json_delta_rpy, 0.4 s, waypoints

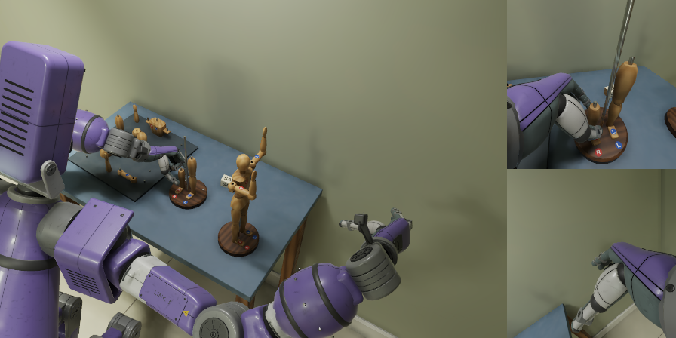R 311 -695 359, 67 47 -57, 57 -82 0, 96, tips 15 -12 123, 21 106 124, 4 106 125, -13 107 122. L 514 -149 70, -13 -57 -81, -97 23 0, 19, tips 15 -24 124, 15 -71 125, 7 -44 73, -10 -40 65. Base. Camera -340 -616 1094, 68 19 -71, 33 -94 6

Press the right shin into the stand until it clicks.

{"right": {"position": {"x": 0.6, "y": -0.7, "z": 1.0}, "index": {"index_x": 0.0, "index_y": -0.1, "index_z": 0.0}, "ring": {"ring_x": 0.0, "ring_y": -0.1, "ring_z": 0.0}}, "left": {"position": {"x": 0.0, "y": 0.0, "z": 30.0}, "thumb": {"thumb_x": 0.2, "thumb_y": -0.2, "thumb_z": 0.0}, "index": {"index_x": 0.0, "index_y": 0.5, "index_z": -0.1}, "middle": {"middle_x": 0.0, "middle_y": -0.1, "middle_z": 0.3}, "ring": {"ring_x": 0.0, "ring_y": -0.1, "ring_z": 0.2}}, "base": {"forward": 0.1, "left": -0.2, "turn_left": 0.0}}
